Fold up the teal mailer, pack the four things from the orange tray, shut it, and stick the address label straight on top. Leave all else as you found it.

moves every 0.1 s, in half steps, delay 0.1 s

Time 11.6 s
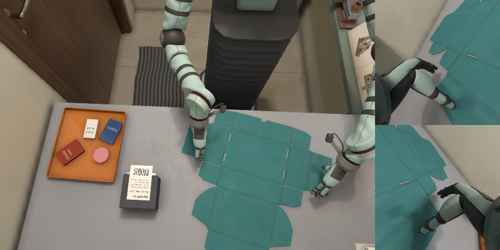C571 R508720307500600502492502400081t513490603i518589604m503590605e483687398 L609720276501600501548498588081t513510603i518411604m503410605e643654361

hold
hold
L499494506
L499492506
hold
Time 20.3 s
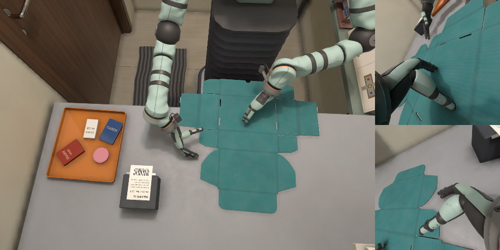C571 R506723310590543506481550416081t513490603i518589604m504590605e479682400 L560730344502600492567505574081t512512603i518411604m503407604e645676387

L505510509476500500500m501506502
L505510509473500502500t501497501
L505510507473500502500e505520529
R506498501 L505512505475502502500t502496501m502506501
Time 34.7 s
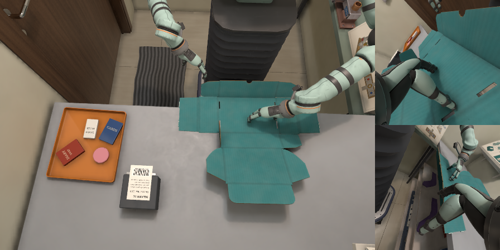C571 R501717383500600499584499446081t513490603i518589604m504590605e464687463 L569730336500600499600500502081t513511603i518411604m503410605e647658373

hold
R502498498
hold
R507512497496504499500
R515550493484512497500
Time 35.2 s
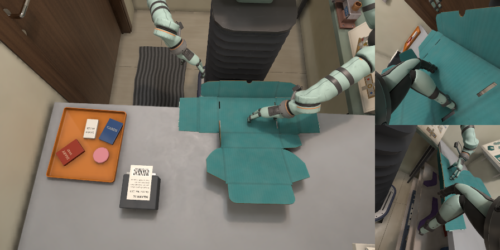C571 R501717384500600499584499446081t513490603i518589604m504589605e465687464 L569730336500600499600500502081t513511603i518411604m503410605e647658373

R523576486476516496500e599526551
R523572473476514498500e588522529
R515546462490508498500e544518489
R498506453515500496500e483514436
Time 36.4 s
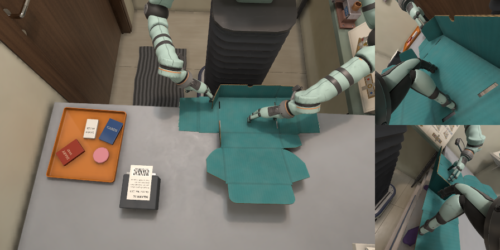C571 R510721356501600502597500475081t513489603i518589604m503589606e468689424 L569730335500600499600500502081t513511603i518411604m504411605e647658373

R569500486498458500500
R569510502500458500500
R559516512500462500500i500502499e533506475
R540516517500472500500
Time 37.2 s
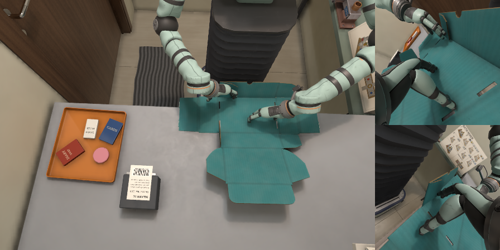C571 R529725357500600500598500519081t513489603i517587605m503590605e476689414 L569730336500600499600500502081t513511603i518411604m504410605e647658373

Ri501504499
hold
hold
Ri501501500
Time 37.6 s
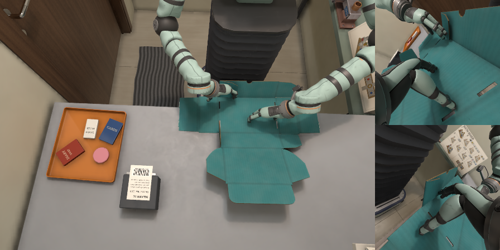C571 R529725357500600500598500519081t513489603i517591604m503589606e476689414 L569730336500600499600500502081t513511603i518411604m504410605e647659373

Lm499519503
R502498502i502500500
R504498503
hold
Ri501499500
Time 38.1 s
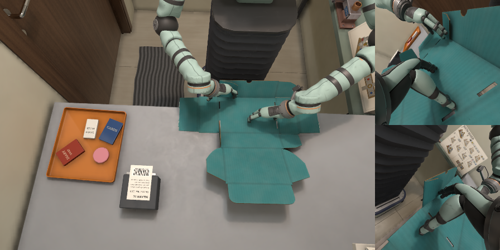C571 R529725357500600500598500519081t513489603i518590604m503589606e476689414 L569730336500600499600500502081t513511603i518411604m504410605e647658373

hold
R500496498 Lm498519502
R491468484i501499501
R481430468
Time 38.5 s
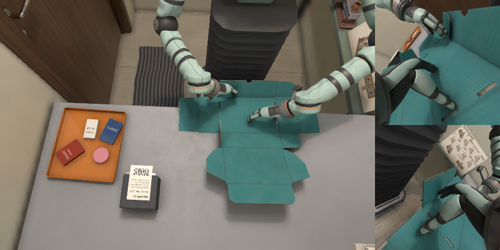C571 R529724357500600500598500519081t513489603i518590604m503589606e475688412 L569730336500600499600500502081t513511603i518411604m503410605e647659373

R488414465500506500500
R501418472500516500500i499499500e481472466
R518442479500530500500e500490486 Lm499518502
R533474483502542500500e518510503 L512518500
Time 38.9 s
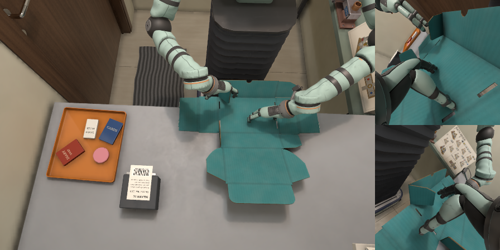C571 R527707350500600500599500510081t513489603i518589604m503589606e471682405 L569730336500600499600500502081t513511603i518411604m503411605e647658373

R540492482502548500500e527520511 L508494499501498492500
R540496482500550500500e530522515 L502458498500498498500m499518503
R539496486498550502500e534520516 L498420498500500502500m500507501
R538496490498550502500 L499398504500500500500m501489499
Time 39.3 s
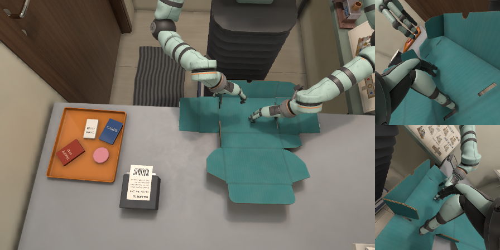C571 R535705346500600501596501474081t513489603i518589604m503589606e477687407 L569724335499600499600501502079t513511603i518411604m502427607e650653372

R538498492500550500500 L519408521500494500500m501484498
R538500490500550500500 L544432540500486502500m501487498
R536512490498546500500 L566460554499480504500
R532532491498538500500 L581486563501476506500m500497499
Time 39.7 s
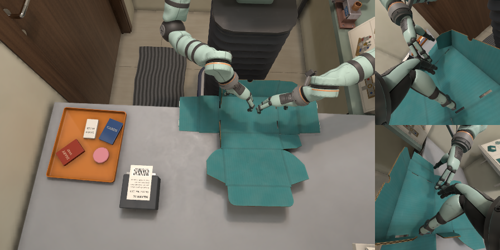C571 R544706343500600501580501439081t513489603i518589604m503589606e486690410 L576707340498600498600502509081t513511603i518411604m503412606e664643376

R519556495500524500500e506508513 L584496567501474506500
R506574499e487504514 L583498569501474506500m500499500
R498584502 L577504572501474504500
R495584503 L568510575502474502500
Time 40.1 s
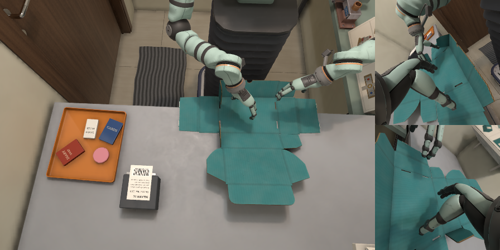C571 R548720342500600501570501428081t513489603i518589604m503589606e487692414 L594706355494600497595507529081t513511603i518411604m503410605e682638394

R493562507502500502500 L557522581504478499500
R492538509503500507500 L550532586505480493500
R493522507503500507500 L541534580504482490500
R493522505505500505500m501499501 L534534571503484492500
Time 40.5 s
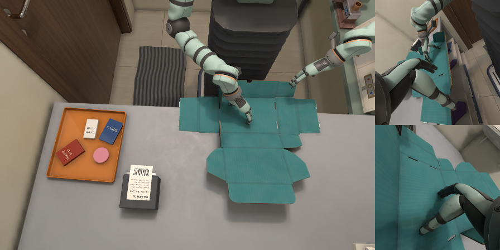C571 R547730342498600501570502428081t513489603i518589604m503591604e487693416 L607712373497600498589504545081t513511603i518411604m503410605e690638412

R493520503 L522524548503488494500
Rm502495503 L512512524503494496500
R496518499 L505506507
Rm502493504
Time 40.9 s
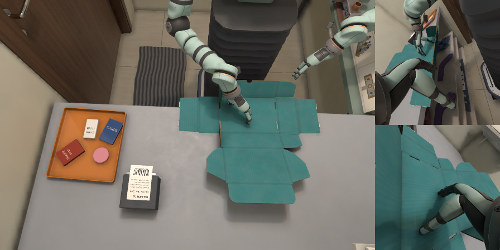C571 R546730343499600500569501428081t513489603i518589604m502594603e487693417 L612716382500600499586500552081t513511603i518411604m503410605e692639418

Rm502493504
Rm502492504
Rm502491504
hold
Rm502490504
Rm502490504 L497500493
Rm502489504
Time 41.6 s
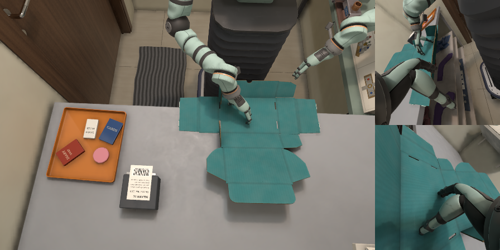C571 R546730343499600499569500428081t513489603i518589604m503593604e487693417 L612717382500600500586500552081t513511603i518411604m503410605e692640418

hold
Rm502488504
hold
Rm502488503 L498498498
Rm502487503 Le499518518
Le497538540
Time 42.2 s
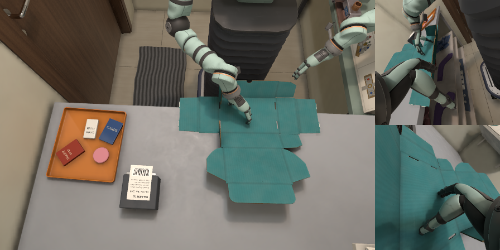C571 R547730343500600499569499428081t513489603i518589604m503592605e487693417 L612717382500600500586500552081t513511603i518411604m503410605e692641420

Rm502487503 Le495550554
Rm502487503 Le490556559
Rm502486503 Le483562562
Le472570566
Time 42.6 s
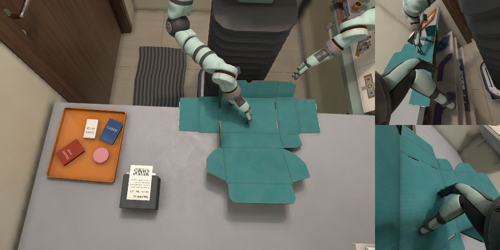C571 R547730342500600499569499428081t513489603i518589604m503591605e487693417 L612717382500600500586500552081t513511603i518411604m503410605e690653432

Le461576570
Rm502485503 Le449580570
Le436582568
Le438568554
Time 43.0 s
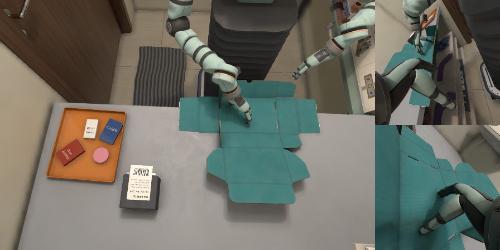C571 R547730342499600499569499428081t513489603i518589604m503591605e487693417 L612717382499600500586500552081t513511603i518411604m503410605e679670447

L498498498
Rm502484502
hold
hold
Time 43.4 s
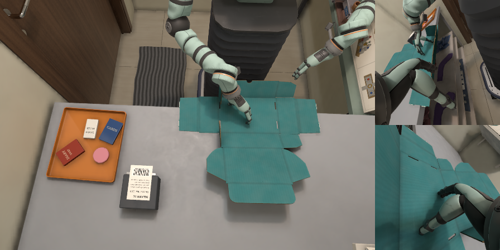C571 R547730342499600499569500428081t513489603i518589604m503591604e487693417 L612717382500600500586500552081t513511603i518411604m503410605e675674450

Rm502483503 L489540494487492502500e458530542
L482578489475484504500
L481576480475484504500
L485558467483488503500
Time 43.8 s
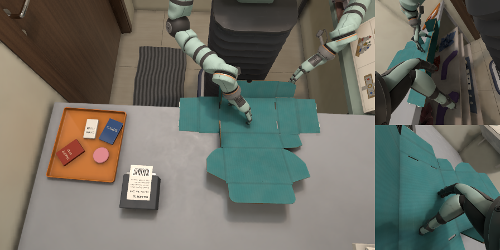C571 R547730342499600499569500428081t513489603i518589604m503591604e487693417 L609729379498599487581510558081t513511603i518411604m503410605e664682460

L500518455508498503500
Rm502481503 L511480447528508503500
L511464439530518503500e545486378
Rm502481503 L501460435524528502500e534482376
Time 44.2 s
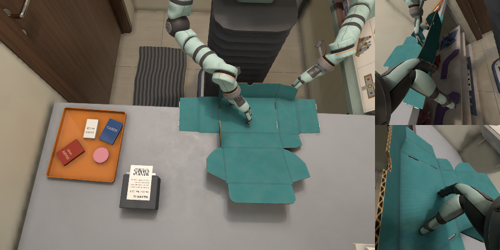C571 R547730342499600499569500428081t513489603i518589604m503591605e487693417 L610730370496600497582505557081t513511603i518411604m503410605e666683449

Rm502481503 L487460437511534498500
Rm502481504 L472464440499538496500
L456472450493540495500
L446480458492542497500
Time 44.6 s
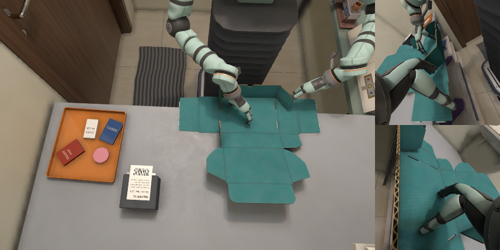C571 R547730342499600499569500428081t513489603i518589604m503590605e487693417 L605722356499600503596500529081t513511603i518411604m503411606e669679419

L436488471494542497500m500499499
L432496482496542499500
L431508498498542500500e452510451
L437516511500540500500e452514463
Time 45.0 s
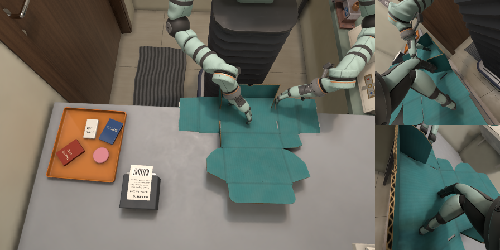C571 R547730342500600499569499428081t513489603i518589604m504590605e487693417 L591722352500600500600500497081t513511603i518412605m503410605e660680404

L455518517500532500500
L473514516500522500500
Rm501481502 L486508512500512500500i500498499
hold
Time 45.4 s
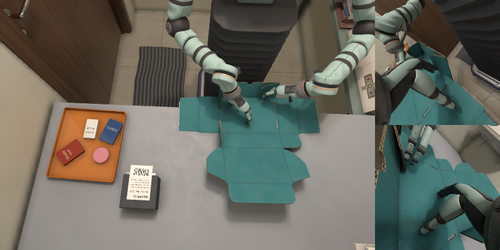C571 R547730342500600499569499428081t513489603i518589604m504590605e487693417 L584725355500600500598500478081t513511603i517411604m503410605e654681401

L498500502500502500500
Lm500501501
Li501499500
hold
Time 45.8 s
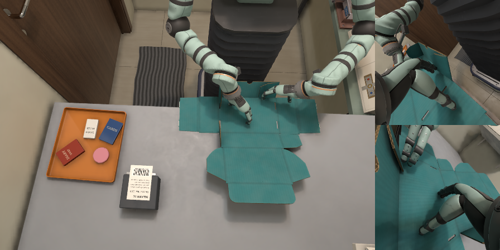C571 R547730342500600499569499428081t513489603i518589604m503590605e487693417 L584725356500600500597500478081t513511603i517411604m503410605e654681401

hold
Li502500500
L500498502
L499498504
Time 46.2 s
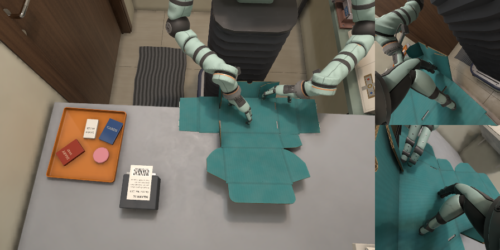C571 R547730342500600499569499428081t513489603i518589604m503590605e487693417 L584725356500600500597500478081t513511603i518410604m503411606e654681401

hold
L498498502
hold
hold
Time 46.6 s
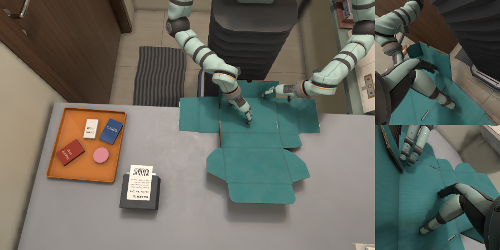C571 R547730342500600499569499428081t513489603i518589604m503590605e487693417 L584725356500600500598500478081t513511603i518410604m503411606e654681401

Li501501500
L505476493i501502500
L516436478
L534418469502496500500i500503501
L553426464506492503500i499500501
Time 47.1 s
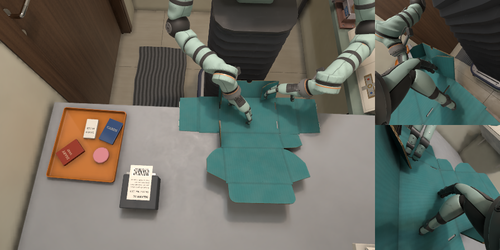C571 R547730342500600499569499428081t513489603i518589604m503590605e487693416 L587716353500600500598500478081t513511603i519413604m503411606e659675397

L557448465511482506500i499498500
Rm502481502 L546476469519468507500
L533494473525460508500e512498512
Rm502481503 L526502476525456510500
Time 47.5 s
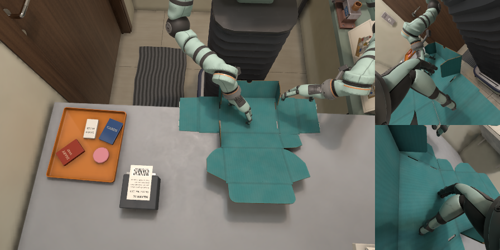C571 R547730342500600499569499428081t513489603i518589604m503590605e487693417 L598708346495599510600506497081t513511603i518411604m503411606e665671397

L524506478525456510500
L524506480525458510500
L524506480523458510500
Rm501480503 L522508479523456508500
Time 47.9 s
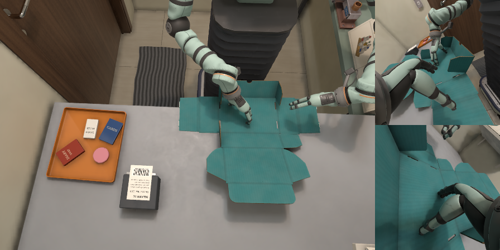C571 R547730342500600499569499428081t513489603i518589604m504590605e487693417 L603709342480595525594511531081t513511603i518411604m503411606e667671400

L522506479523456510500
L524506480523458510500
L523506482525458510500
L523508482525458510500
